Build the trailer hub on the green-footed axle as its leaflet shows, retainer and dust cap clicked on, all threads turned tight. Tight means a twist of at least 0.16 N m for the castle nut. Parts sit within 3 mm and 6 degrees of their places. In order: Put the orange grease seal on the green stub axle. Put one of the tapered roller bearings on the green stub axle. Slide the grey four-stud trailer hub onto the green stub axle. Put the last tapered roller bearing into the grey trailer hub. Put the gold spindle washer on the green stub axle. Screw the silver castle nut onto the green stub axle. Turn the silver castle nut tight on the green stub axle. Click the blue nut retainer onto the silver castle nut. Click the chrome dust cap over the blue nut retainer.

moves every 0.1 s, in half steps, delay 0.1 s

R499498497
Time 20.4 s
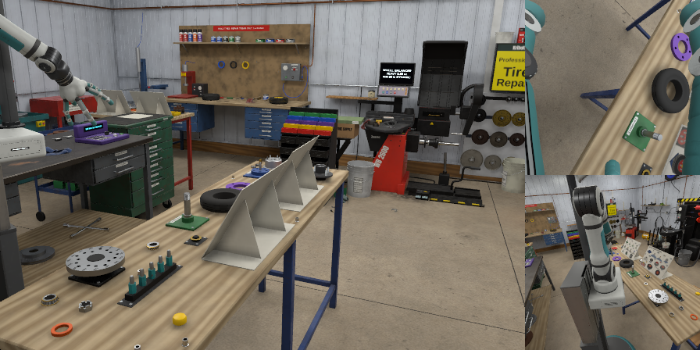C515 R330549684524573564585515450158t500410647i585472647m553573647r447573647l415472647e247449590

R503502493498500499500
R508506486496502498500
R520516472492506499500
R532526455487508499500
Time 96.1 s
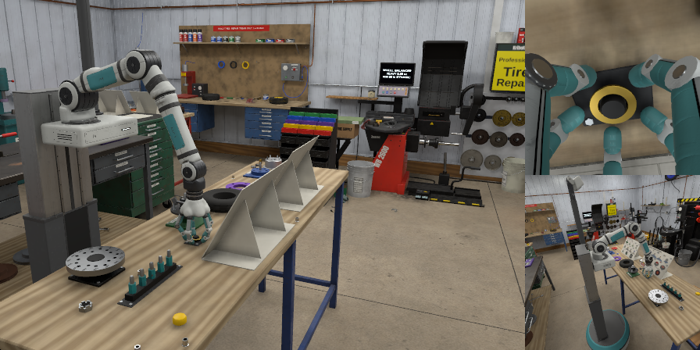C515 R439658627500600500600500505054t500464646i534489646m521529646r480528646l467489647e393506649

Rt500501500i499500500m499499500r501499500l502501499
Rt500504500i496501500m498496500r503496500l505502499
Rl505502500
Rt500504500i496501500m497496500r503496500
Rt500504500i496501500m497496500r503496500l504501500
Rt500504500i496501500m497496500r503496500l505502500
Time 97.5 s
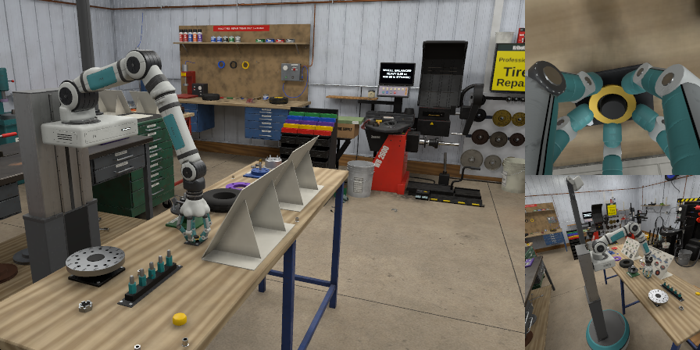C515 R439658627500600500600500505036t500472646i526491646m516521646r486520646l476492646e393506649

R498474499r505493497l509503496
R497450503501498498500t500506498r504493497
R495432507499494497500
R491430516498486495500
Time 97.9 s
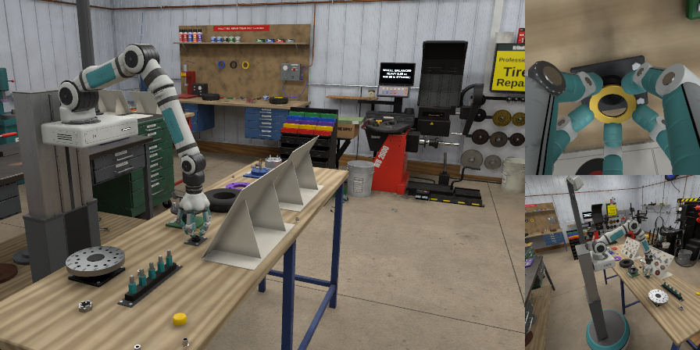C515 R439648628501600500600499507037t500473646i526491646m516521646r485520646l476493646e390498651

R489436528496478494500
R487436536495472491500
R485436541495468491500
R482436544495466491500
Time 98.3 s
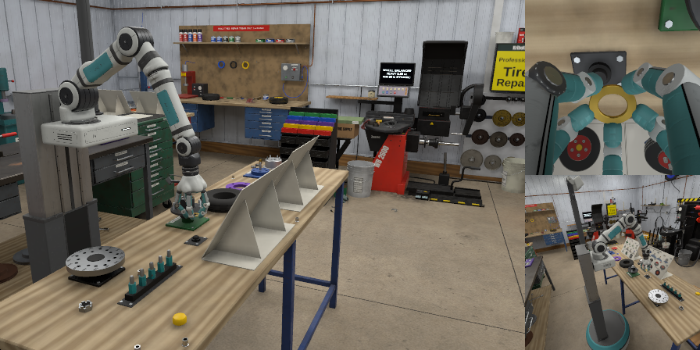C515 R437634635507600497596494527037t500473646i526491646m516521646r485520646l476493646e384484658

R480440548496464494500i492504496l510501496
R479444552496464498500
R479448552497464501500
R478452554498464504500
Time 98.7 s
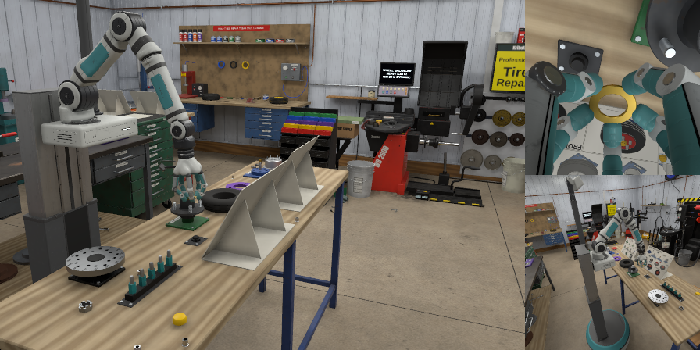C515 R433622646511599496585493552037t500473646i526492646m516522646r485520646l476492646e376472666

R479456556500464504500
R478460558500464504500
R478466558500464506500
R481484557501466509500
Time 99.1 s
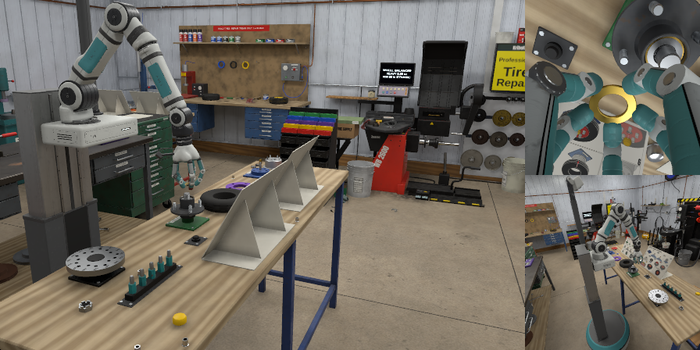C515 R428614659508600498568496574037t500473646i526492646m516522646r485520646l476492646e370465674

R486502555503468510500
R492518546503474508500
R496526537501480507500
R495524524502486505500
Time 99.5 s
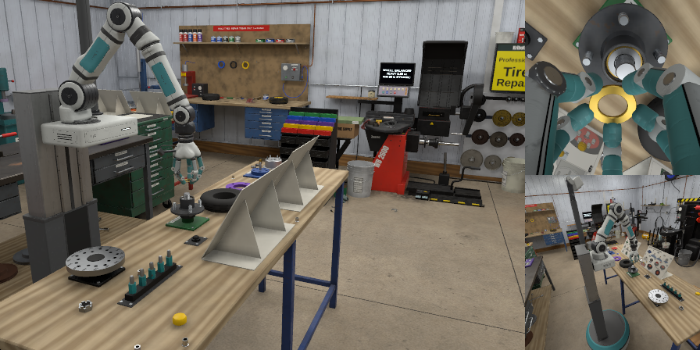C515 R427617670502600500552499586037t500473646i526492646m516522646r485520646l476492646e373467678

R497516514501492503500
R498506506
hold
R496498498502500501500i492502497m495492497l509503496
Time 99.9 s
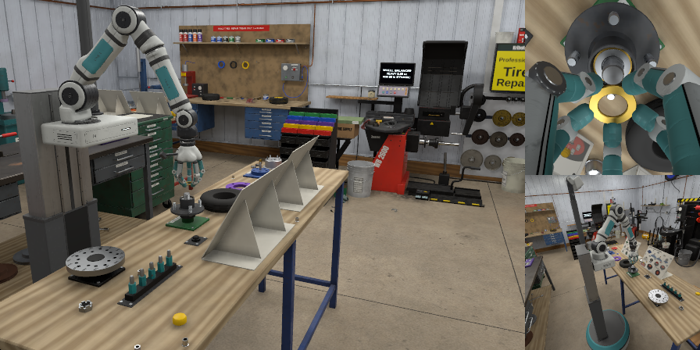C515 R427619672500600500549500587037t500473646i526492646m516522646r485520646l476492646e375468679

hold
R498498499500500500500
hold
R496498498
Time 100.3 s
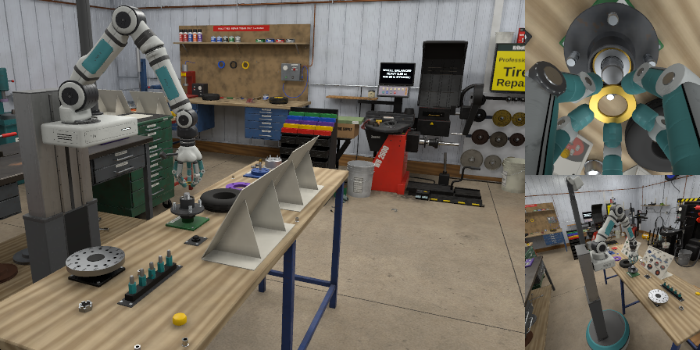C515 R427619672500600500549500587036t500473646i526491646m516521647r485520646l476492646e375469679

hold
hold
hold
R497498497
hold
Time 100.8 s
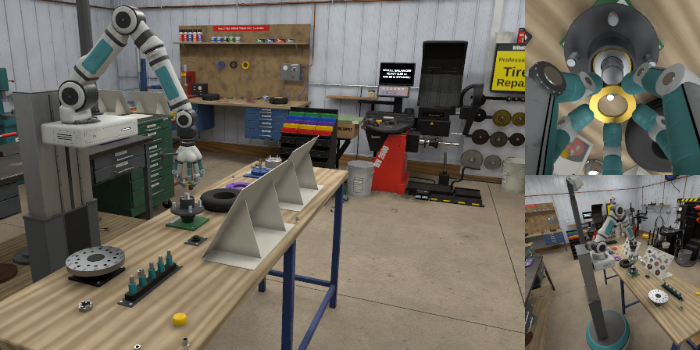C515 R426619671500600500548500587036t500473646i526491646m516521647r485520646l476492646e375469679

hold
hold
R494506498
R491516496i492504496m495492496l509501496
R487526495
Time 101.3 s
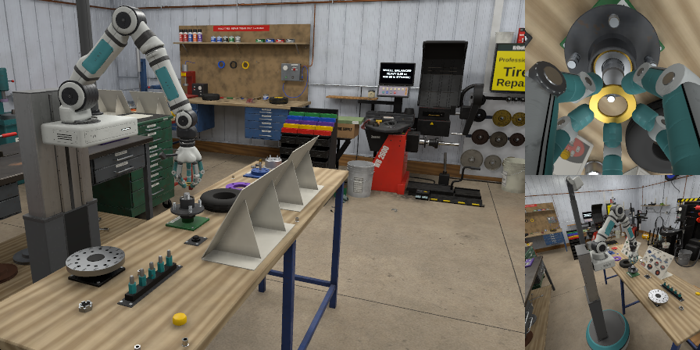C515 R426621671500600501548500587036t500473646i526491646m516521647r485520646l476492646e376469678

R487532495
R491528496
R494518498
R496508500
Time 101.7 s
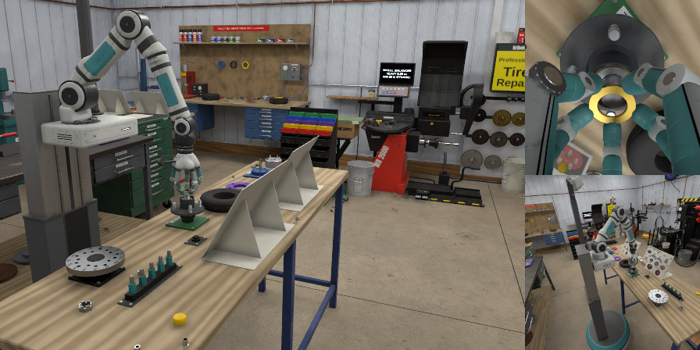C515 R424627670500600501549500587036t500472646i526492646m516521647r485520646l476492646e380473677

hold
hold
hold
R499500497
R499502497
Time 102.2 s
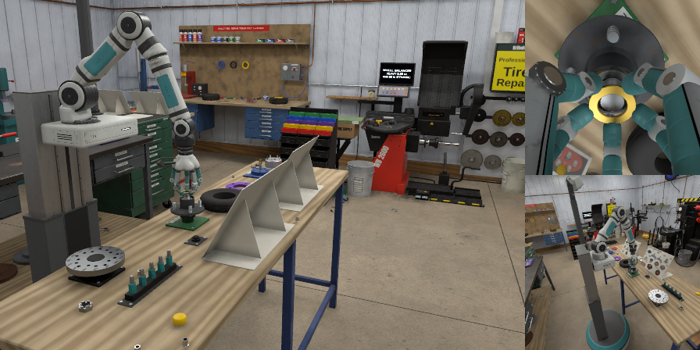C515 R424628670500600500548500587036t500472646i526492646m516521647r485520646l476492646e380473677

R498504499
R496508498
R496510498
R496510498t500507497i492502497r505494497
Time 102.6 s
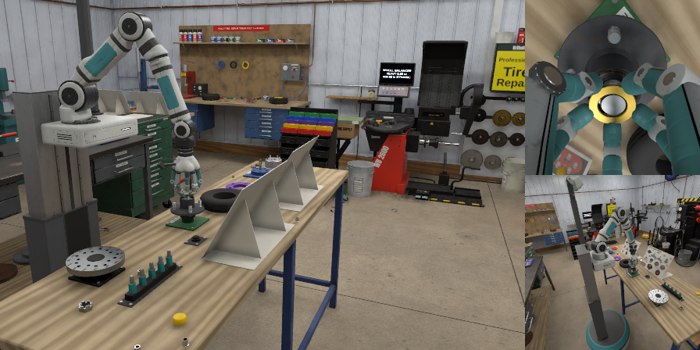C515 R424630670500600500549500587036t500472646i526492646m516521647r485520646l476492646e382475677

R498508499
R498504499
hold
hold
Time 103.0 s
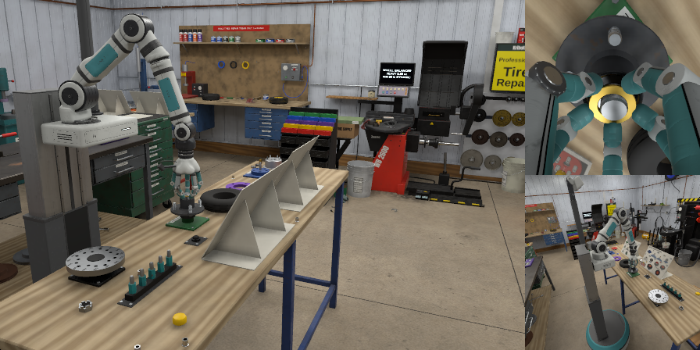C515 R425631670500600500548500587037t500472646i526491646m516521647r485520646l475492646e383476677

Rt500505498i494502497m496494497r503495498l507502497
Rt500502499i498501499m499498499r501498499l502501499
Rt500499500i501500500m500501500r500501500l500499500
R496494498l499499500
R496484498t500499500i501500500m500501500r500501500
R496472498t500499500m501501500r499501500l499500500
R496452494499498497500t500497500i503499500m502502500r498502500l497499500
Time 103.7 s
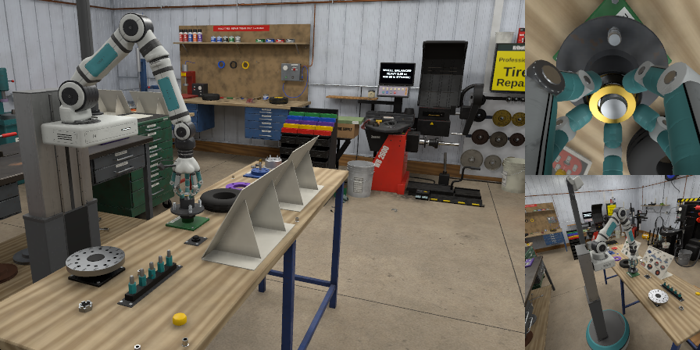C515 R424629670500600500548500587040t500471646i527491646m516523647r485522647l474491647e380473677

R493436486498498495500t500495500i505498500m504504500r496505500l494498500
R486438466497500490500t500496500i504499500m503504500
R480452444495502485500t500498500
R474474422492500477500
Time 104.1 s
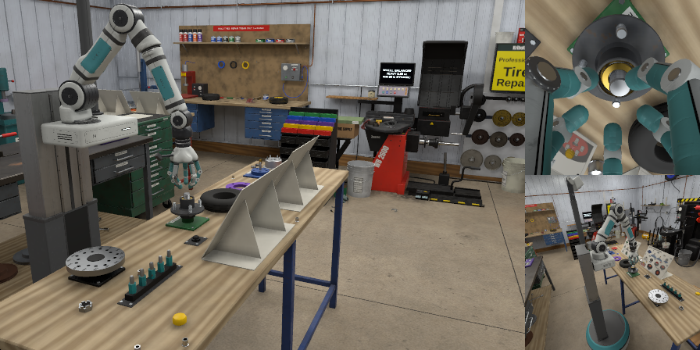C515 R422616663507600498548498588050t500466646i532489646m520527647r481526647l468490647e369464675

R470494405488500471500r499501500
R468512400484500470500
R469522401482502471500
R470528399481502477500
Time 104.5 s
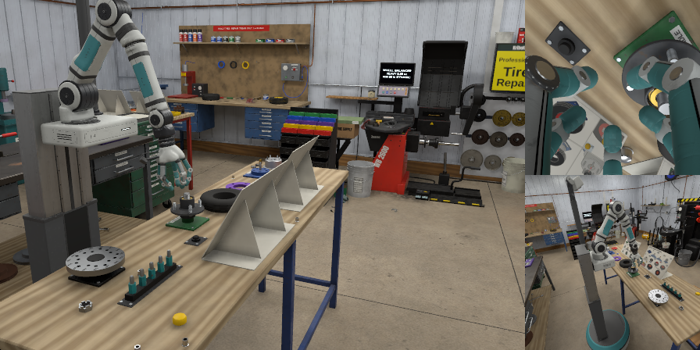C515 R417617645526596489548497588051t500466646i532489646m520527647r480527647l468489647e365463666

R470526395481502483500
R474522396480502490500
R478520402484502496500
R481516419487502499500
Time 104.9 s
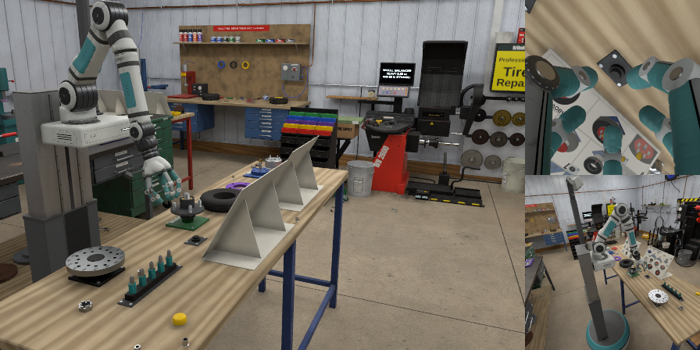C515 R412622623535591477549503587052t500466646i532489646m520527647r480527647l468489647e365469653

R485512436491502501500
R490508457493502501500
R493506475
R496500488
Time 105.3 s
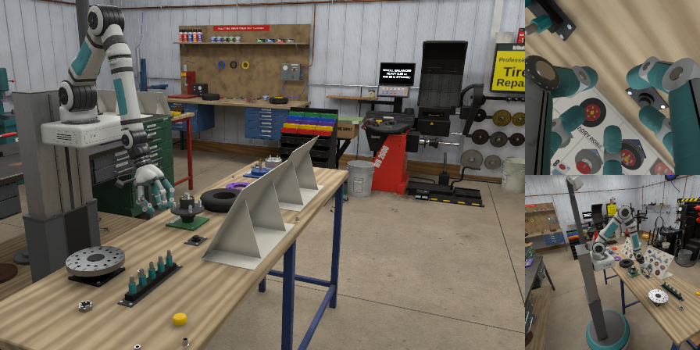C515 R410625610535589471550509586052t500466646i532489646m520527647r480527647l468489647e365472648

hold
hold
hold
hold
R499500502
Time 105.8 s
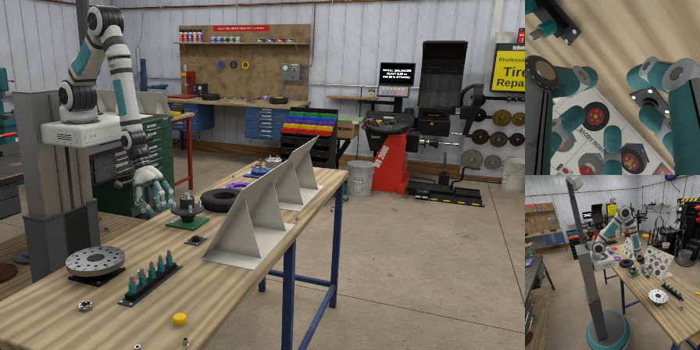C515 R410625610535589471550509586052t500466646i532489646m520527647r480527647l468489647e365472648

R498500504
hold
hold
hold
B500496500
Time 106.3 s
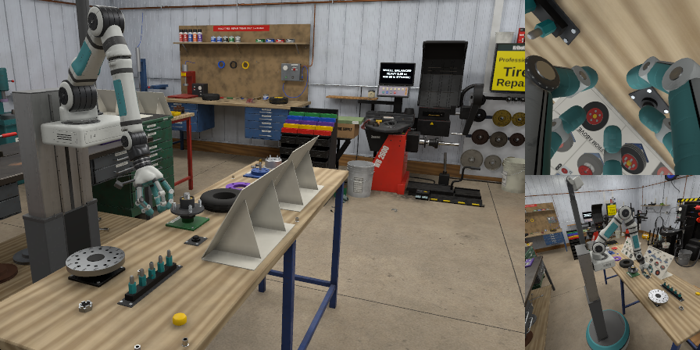C515 R410625610535589471550509586052t500466646i532489646m520527647r480527647l468489647e365472648

B501485500
B502470500
B503456500
R495500491 B503447500
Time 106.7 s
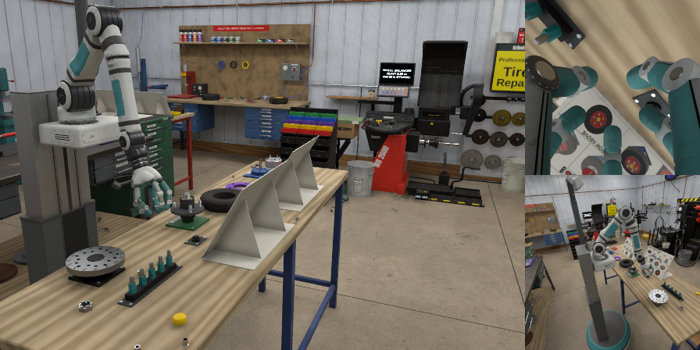C515 R407625603534589470550509586052t500466646i532489646m520527647r480527647l468489647e361472637

B503444500
B503446500
B503454500
B502466500
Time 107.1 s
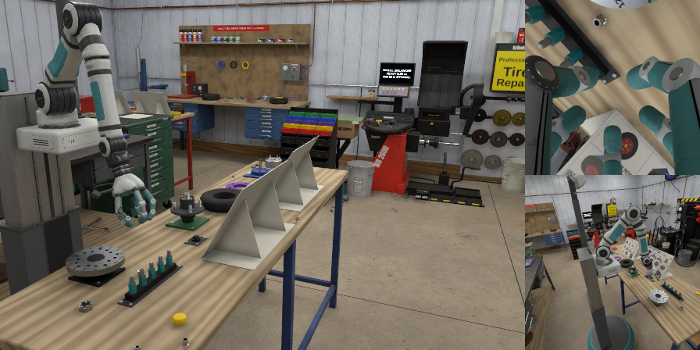C515 R399625579535589471550509586052t500466646i532489646m520527647r480527647l468489647e353472615

B501481500
hold
hold
hold
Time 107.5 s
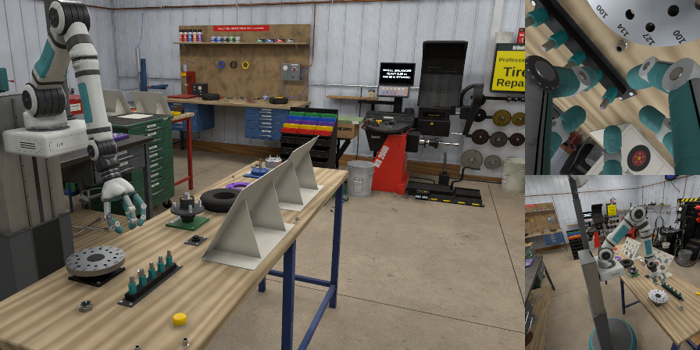C515 R396625573535589471550509586052t500466646i532489646m520527647r480527647l468489647e352472611

hold
hold
hold
hold
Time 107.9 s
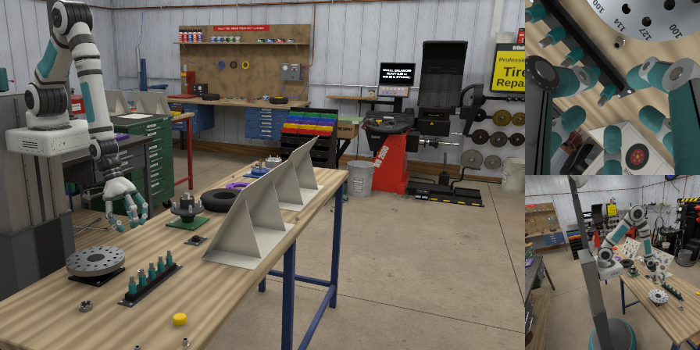C515 R396625573535589471550509586052t500466646i532489646m520527647r480527647l468489647e352472611

hold
hold
R494500489
R489502474497500501500
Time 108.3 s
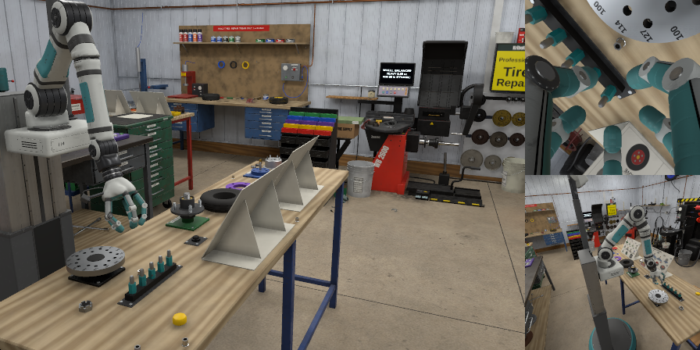C515 R396625573535589471550509586052t500466646i532489646m520527647r480527647l468489647e351472610

R479504450495502502500
R473506428492502503500
R468508409493502506500
R465508401496502509500
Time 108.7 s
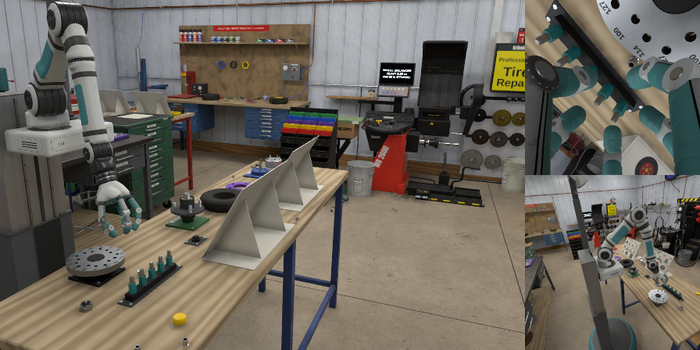C515 R391627558532589467550514585052t500466646i532489646m520527647r480527647l468489647e349475603

R469504396503502514500
R472504394509502519500
R474516396519502523500
R471534404525502523500
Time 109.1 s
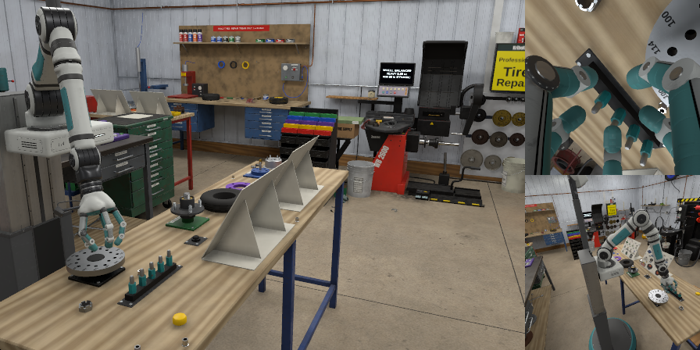C515 R386629538521593471549516585052t500466646i532489646m520527647r480527647l468489647e345481593

R469550412528502522500
R471558423526500521500
R476554438524500516500
R480542453519500512500
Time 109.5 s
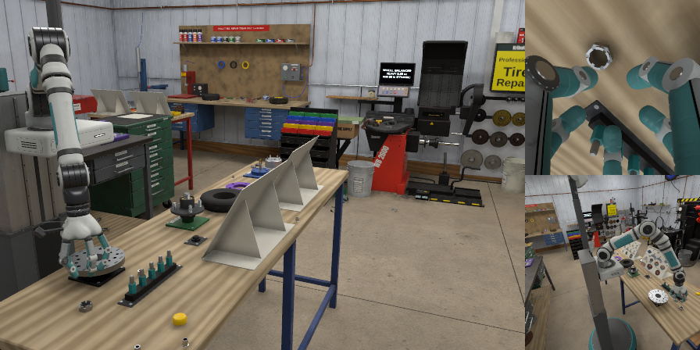C515 R379640520505599491548505587052t500466646i532489646m520527647r480527647l468489647e345500579

R487526469512500507500
R492514484507500505500
R496506494
hold
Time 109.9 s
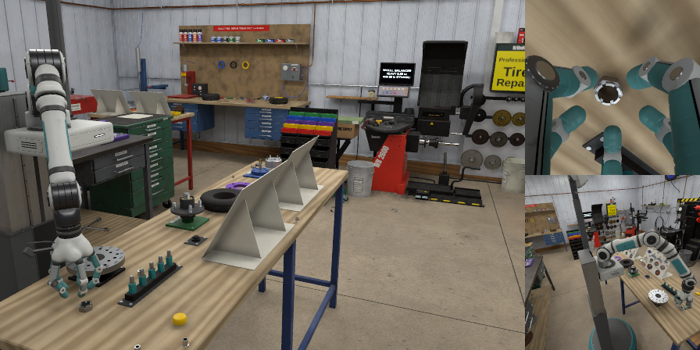C515 R377646514500600500548500588052t500466646i532489646m520527647r480527647l468489647e344508575

R499498502500500500500
hold
hold
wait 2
R501496503
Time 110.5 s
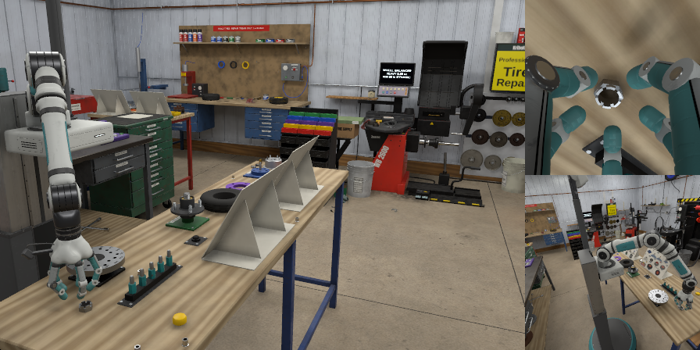C515 R377646514500600500548500588052t500466646i532489646m520527647r480527647l468489647e344508575

hold
hold
hold
R505506504
R512518507500498500500
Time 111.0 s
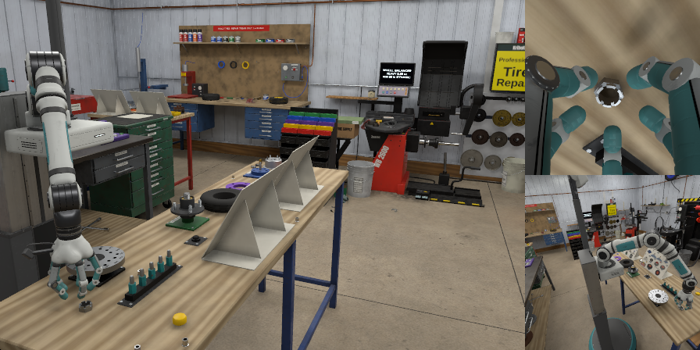C515 R378647514500600500548500588052t500466646i532489646m520527647r480527647l468489647e345509575

R520532508
R523538507500498500500
R515536506
R506530502498498499500
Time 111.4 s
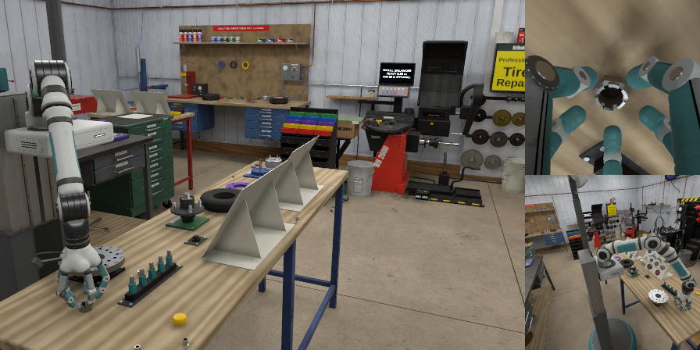C515 R382654515500600501547500588052t500466646i532489646m520527647r480527647l468489647e348516575

R500522500
R497516501
R499508502
hold
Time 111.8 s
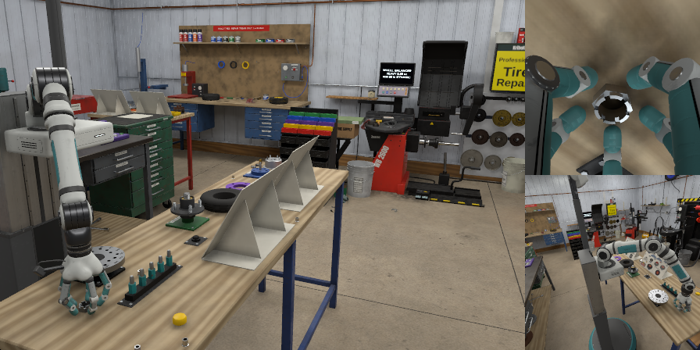C515 R382659515500600500546500589052t500466646i532489646m520527647r480527647l468489647e348520574

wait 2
R497498503t500503500i497501500m497497500r502497500l504501500
Rt500505500i496502500m497496500r503496500l505502500
Rm497496500r503496500l505502500
R499498502t500505500i496502500m497495500r503496500l505502500
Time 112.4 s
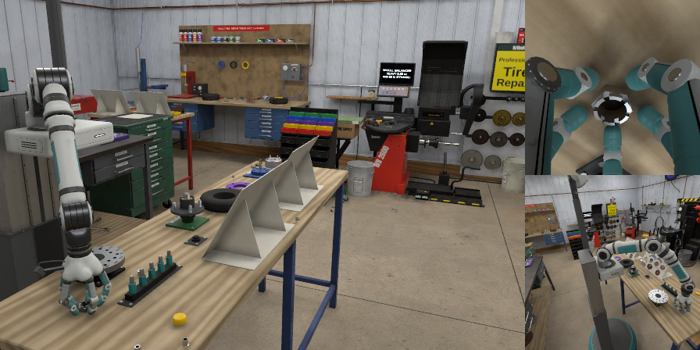C515 R382659515500600500546500589044t500470646i529491646m517524647r482524647l472491647e348519574

Rt500505500i496501500m497495500r503496500l505502500
Rt500505500i496501500m497495500r503496500l505502500
Rt500505500i496501500m496495500r503496500l505502500
Rt500505500i496501500m496495500r503495500l505502500
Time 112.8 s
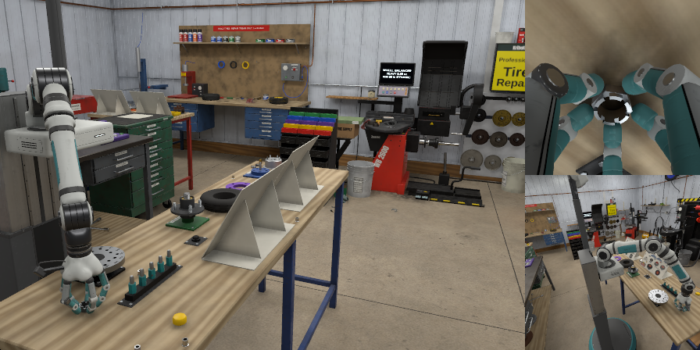C515 R382659515500600500546500589034t500475647i525492646m515520647r485520647l477493647e348519574

Rt500499500i495501500m499499500r503495500l503501500
Rt500502499i498500499m498497498r501498499l503501498
Rt500507497i492503496m494491495r505493496l510503495
Rt500513494i486505492m490486491r509488491l516505491
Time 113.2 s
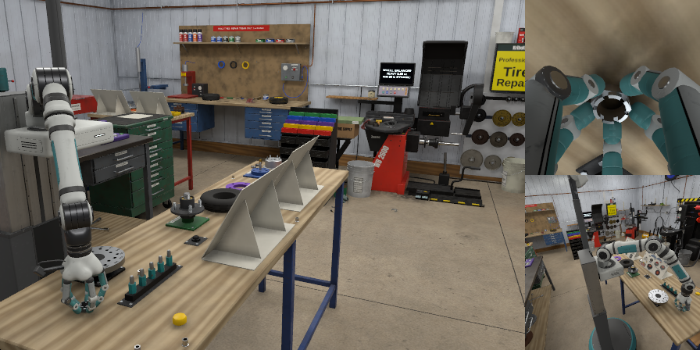C515 R382658515500600500546500589031t500476647i523492647m514519647r487518647l478493647e348519574

Rt500514493i482507490m488483489r511485490l519506490
hold
R499492502r510486491
R499484502
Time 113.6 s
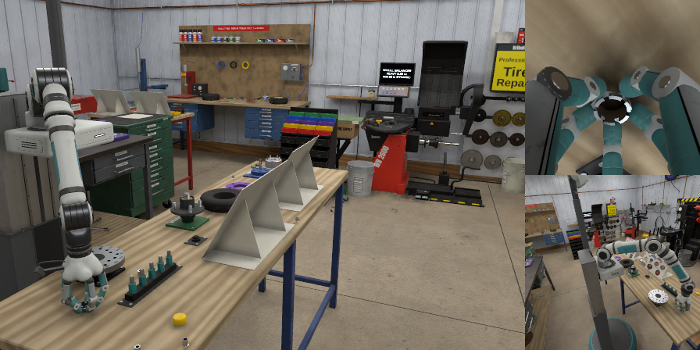C515 R382659515500600500546500589028t500478646i523492646m513518647r488517646l480494646e348519574

R500468504498500499500
R501448509494500498500
R504436517488500493500
R509432530479500487500
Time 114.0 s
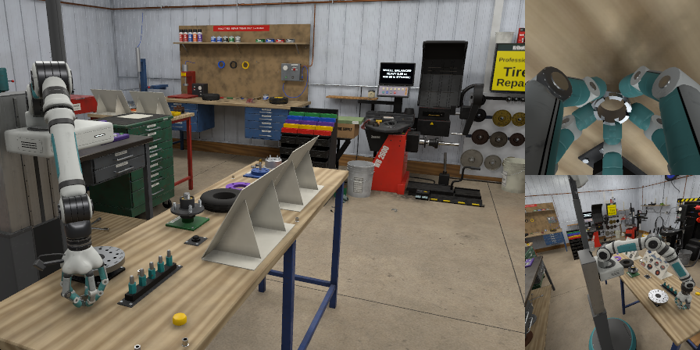C515 R382649516502600495546503589028t500478646i523492646m513518647r488517646l480494646e348509577

R513432547473498482500
R519430560470496479500
R521436569472492480500
R521448580476482486500m490483490l517505491
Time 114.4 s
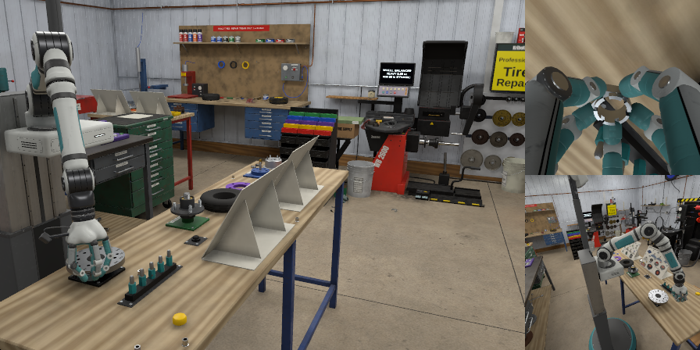C515 R386636526515596477546514588028t500478646i523492646m513518647r488517646l480494646e347488588

R521462586483474493500
R522474589489468500500
R523482592494466504500
R521486595495464507500
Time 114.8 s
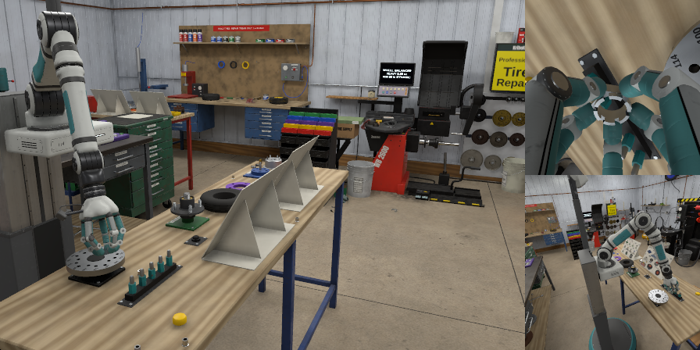C515 R391629544525592470528523593028t500478646i523492646m513518647r488517646l480494646e348478598

R521486595495462507500
R521486595495462507500
R522486593496462505500
R520486593496464505500
